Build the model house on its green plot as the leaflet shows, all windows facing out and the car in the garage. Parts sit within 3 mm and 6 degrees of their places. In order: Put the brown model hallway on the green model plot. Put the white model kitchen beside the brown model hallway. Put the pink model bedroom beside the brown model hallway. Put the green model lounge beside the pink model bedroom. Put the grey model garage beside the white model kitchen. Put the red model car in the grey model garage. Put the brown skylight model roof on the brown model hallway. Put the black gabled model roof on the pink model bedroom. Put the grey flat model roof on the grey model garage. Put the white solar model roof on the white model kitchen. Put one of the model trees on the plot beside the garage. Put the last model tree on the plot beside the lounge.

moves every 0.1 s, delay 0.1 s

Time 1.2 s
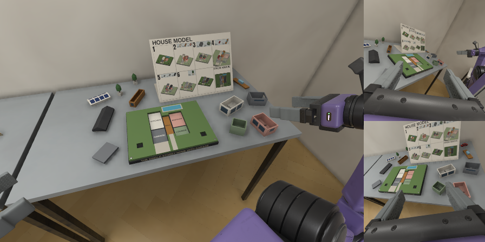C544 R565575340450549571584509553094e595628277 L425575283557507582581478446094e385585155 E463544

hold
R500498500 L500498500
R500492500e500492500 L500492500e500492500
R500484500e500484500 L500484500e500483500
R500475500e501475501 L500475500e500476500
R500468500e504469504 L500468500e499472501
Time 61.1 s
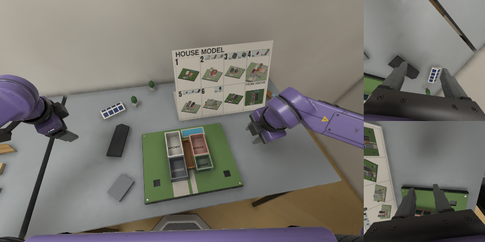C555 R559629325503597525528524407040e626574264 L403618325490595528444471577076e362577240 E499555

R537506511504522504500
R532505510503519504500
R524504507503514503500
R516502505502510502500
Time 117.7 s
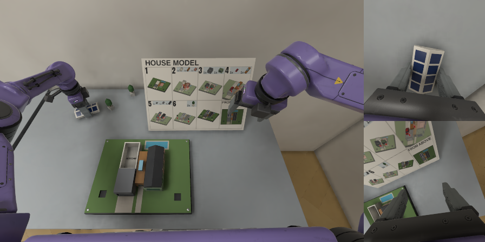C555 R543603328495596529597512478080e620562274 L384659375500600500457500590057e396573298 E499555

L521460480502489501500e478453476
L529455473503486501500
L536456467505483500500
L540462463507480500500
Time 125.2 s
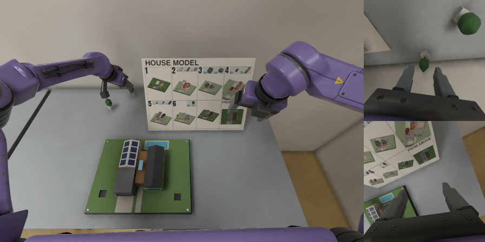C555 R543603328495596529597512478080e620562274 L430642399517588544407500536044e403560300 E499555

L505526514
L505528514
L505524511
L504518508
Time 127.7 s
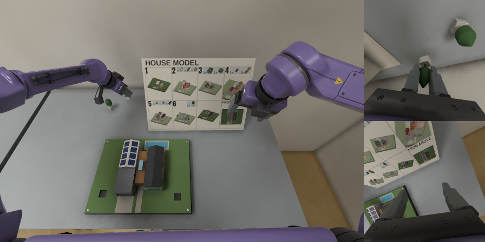C555 R543603328495596529597512478080e620562274 L432644388524589539419496559024e396561296 E499555

L499490438499524509500
L498494439499524510500e472486468
L498496439499524510500e473490467
L497499440499524510500e474494467
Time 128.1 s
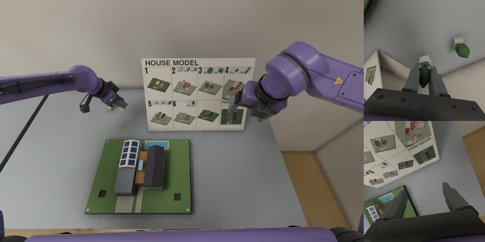C555 R543603328495596529597512478080e620562274 L432641368525592532438490578024e385553285 E499555

L497500439499524509500e476496467
L497500439499525508500e475501465
L497501439498525506500e474506463
L498501439498525504500e474513461
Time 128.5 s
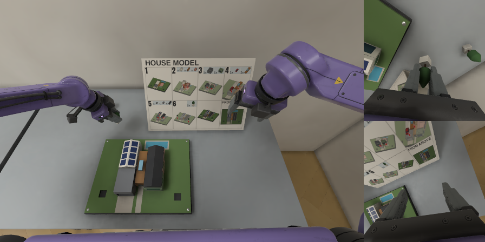C555 R543603328495596529597512478080e620562274 L431640349523594525462485591024e377551274 E499555

L498501440497525502500e475518460
L499501440496525500500e475525458
L499501441495525498500
L500501442494525496500
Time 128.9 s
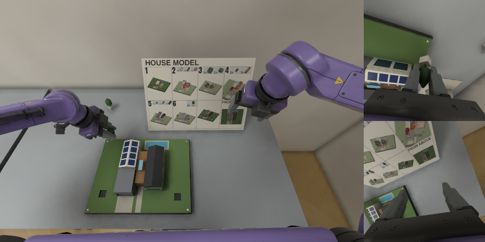C555 R543603328495596529597512478080e620562274 L430640330527595516488487598024e369557261 E499555

L500502442493524494500
L500502443493524493500
L500503443492524493500
L499504443493525493500
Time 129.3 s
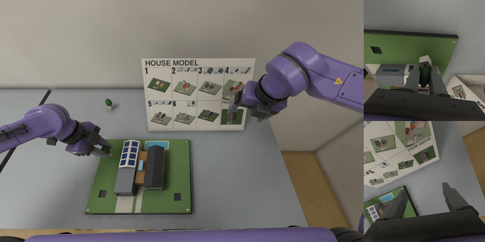C555 R543604328495596529597512478080e620562274 L430641312535594502514493599024e363570246 E499555

L499505443493525493500
L498506443493524494500
L497507444494523495500
L497509451495520497500
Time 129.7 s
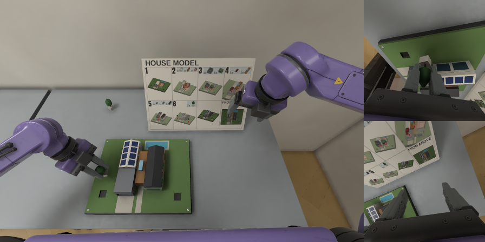C555 R543603328495596529597512478080e620562274 L430643294540590485539498592024e363589232 E499555

L497511461496516498500
L498511475497511499500
L498510486
L499507494
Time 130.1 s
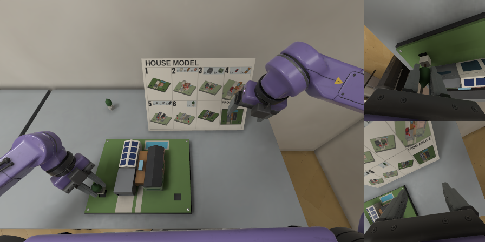C555 R543603328495596529597512478080e620562275 L429646282539588475554500584024e366595223 E499555

L499504498500501500500
L500501499
hold
hold
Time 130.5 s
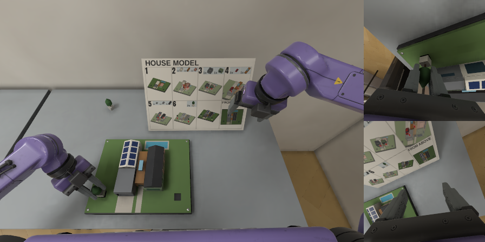C555 R543603328495596529597512478080e620562274 L429647281539588474555500583024e366596222 E499555

hold
L500501500
hold
L500502500
L500502500
L501503500
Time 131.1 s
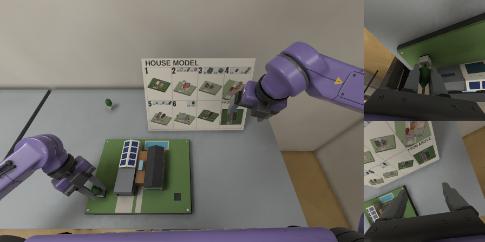C555 R543603328495596529597512478080e620562274 L429647281539588474555500583024e366596222 E499555

hold
L501503499
L501503499
hold
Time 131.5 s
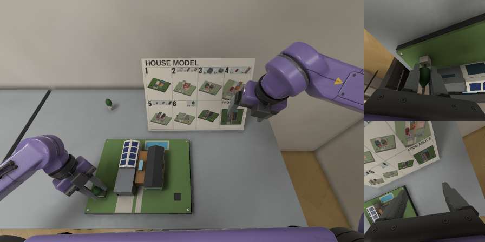C555 R543603328495596529597512478080e620562274 L429648281539588474555500583024e366596222 E499555

L500501500
hold
hold
L500502500500501500500
L500504500
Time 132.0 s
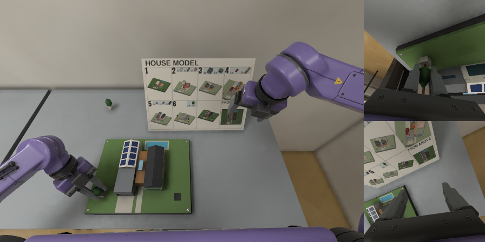C555 R543603328495596529597512478080e620562274 L430649281539588474555500583024e366596222 E499555

L500505500
L500503500500500500510
L500502500500500500509
hold
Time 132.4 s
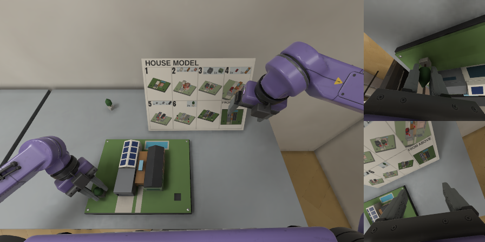C555 R543603328495596529597512478080e620562274 L430650281539588474556500583034e366596223 E499555

hold
L500499500
L500495500e501503499
L500490499
L500479500
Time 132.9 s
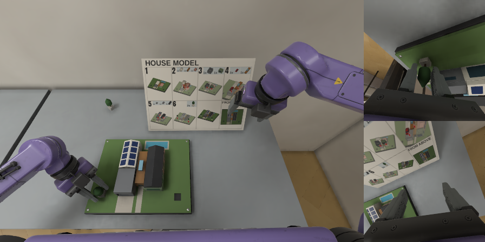C555 R543603328495596529597512478080e620562274 L430649281539588474556500583033e366596223 E499555

L500470500
L499463505500499501500
L498462511501497502510
L495468523503493504500
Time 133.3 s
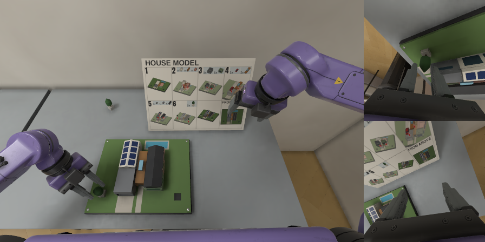C555 R543603328495596529597512478080e620562274 L429640281539589475555500583033e365595223 E499555

L491475534505490507500
L488483545507487510500
L486489551509485512500
L486493554512484513500
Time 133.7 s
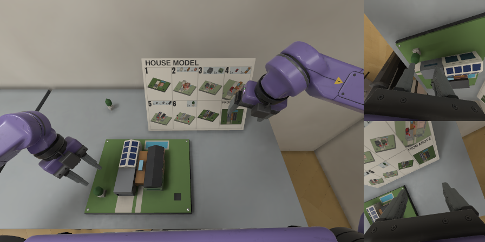C555 R543603328495596529597512478080e620562274 L426632292533593483546499589043e363588230 E499555

L486495554513484514500
L486497554514484513500
L485498555514483513500
L484499558513482511500
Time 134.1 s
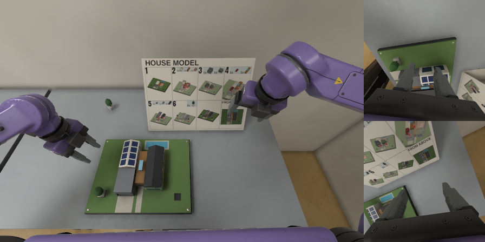C555 R543603328495596529597512478080e620562274 L422631309521598501530493595043e362577240 E499555

L483499562512481509500
L483500566509481505500
L484500568506480500500
L485500568501480495500
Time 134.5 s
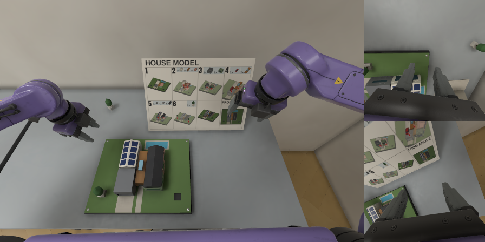C555 R543603328495596529597512478080e620562274 L417630329510598515511484598043e364565251 E499555

L485501567498481491500
L486503565495482488500
L488506564494482486500
L488511563494482485500
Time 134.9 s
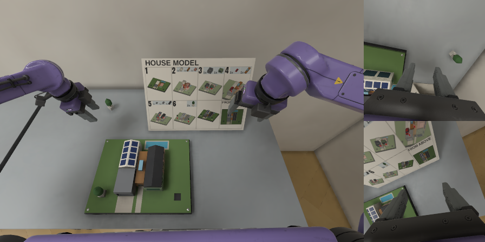C555 R543603328495596529597512478080e620562274 L412631350516598514489487599043e371556266 E499555

L489517563494482485500
L488521559495484488500
L489523553497485491500
L491520540499489494500
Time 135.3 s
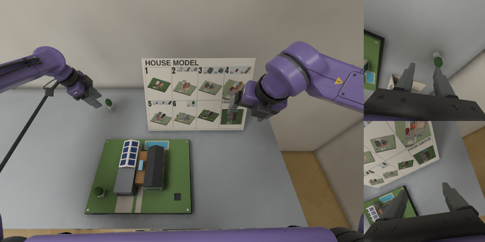C555 R543603328495596529597512478080e620562274 L408636370528595511469498595043e381558282 E499555

L494515527500492496500
L496509514
hold
L499502502
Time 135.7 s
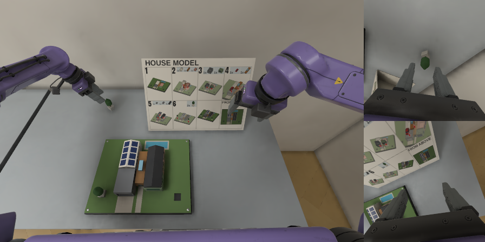C555 R543603328495596529597512478080e620562274 L407640379531594513461500592043e388565291 E499555

L500501501500499500500
L500500500
hold
hold
L501504500
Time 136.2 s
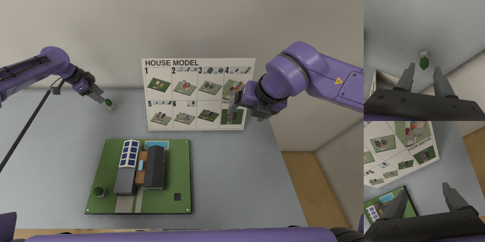C555 R543603328495596529597512478080e620562274 L407640379531594513460500592043e388565291 E499555

L502508501
L505517502500501500500e503511503
L507523503
L509528504
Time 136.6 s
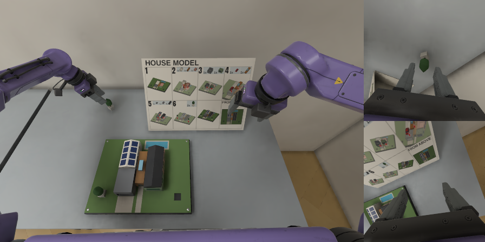C555 R543603328495596529597512478080e620562274 L407643379531594513461500592043e389566292 E499555

L509529504500501500500
L508525503
L506518503
L504510501
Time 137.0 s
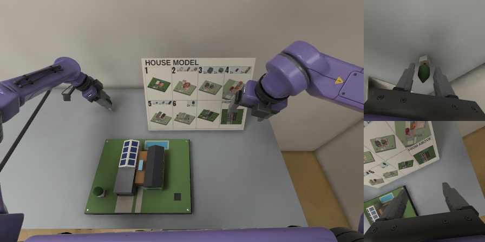C555 R543603328495596529597512478080e620562274 L410652380532594512462501592043e391571294 E499555

hold
hold
L500500500500500500475
hold
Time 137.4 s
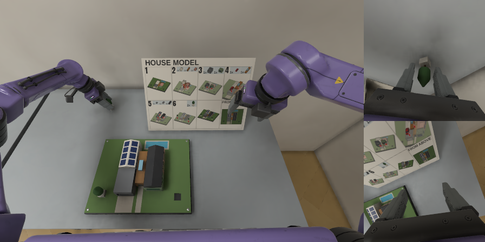C555 R543603328495596529597512478080e620562274 L411654381532594513462500592043e392572295 E499555

hold
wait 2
L501496499
L502491498500501501490
L506480493501502501500
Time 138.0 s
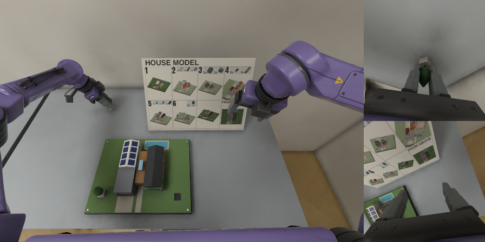C555 R543603328495596529597512478080e620562274 L411654381532594513462500592025e392572295 E499555

L510470487501504501500
L516458479501505501500
L521450472501507501500e479467476
L526446467501509502500e480466473
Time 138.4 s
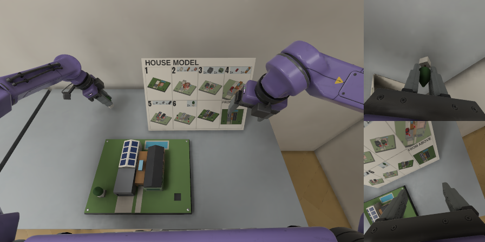C555 R543603328495596529597512478080e620562274 L414646378531594513465499594024e389566292 E499555

L529445463501510503500e482467472
L532448460502511505500e485469472
L534453457503511506500
L537462453504512507500
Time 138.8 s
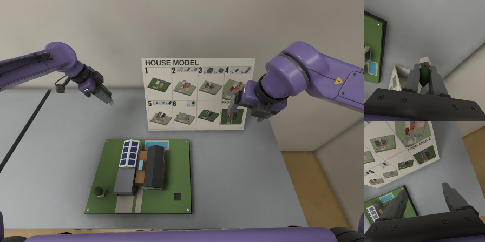C555 R543603328495596529597512478080e620562274 L422629367529595512474496597024e383555283 E499555

L540470450504513507500
L542480447504514507500
L544488445504515507500
L545494443503515506500e497488486
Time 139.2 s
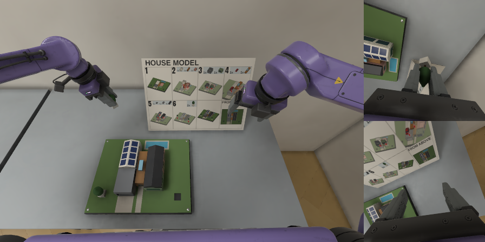C555 R543603328495596529597512478080e620562274 L435618352523596513488489599024e379547274 E499555

L546498442502516504500
L547499442501516502500
L548500441499517500500
L548501440496517498500
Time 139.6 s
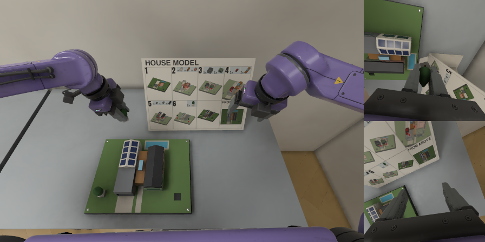C555 R543603328495596529597512478080e620562274 L449616333520597513506485599024e379543270 E499555

L548502440494517497500e509493507
L548506440493517496500e511496512
L547510441492517495500
L546519442491516495500
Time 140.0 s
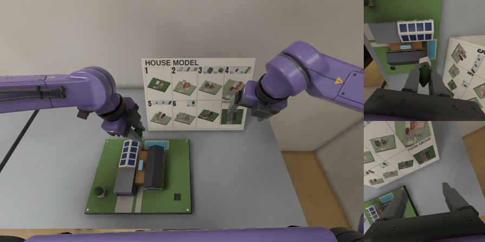C555 R543603328495596529597512478080e620562274 L465617315524597505524489597024e382540272 E499555

L544526445491516495500
L541535447492515496500
L539541450493514496500e534509539
L536545454495513497500e539512541
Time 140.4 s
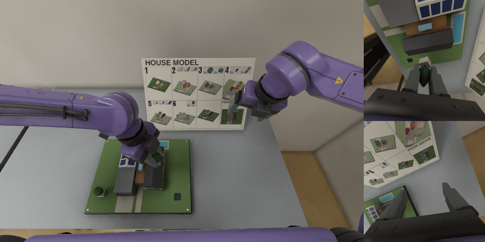C555 R543603328495596529597511478080e620562274 L479624297528596492540496592024e389539280 E499555

L533547458496511497500
L528544465497509498500
L521538473498507499500
L514528483499505499500
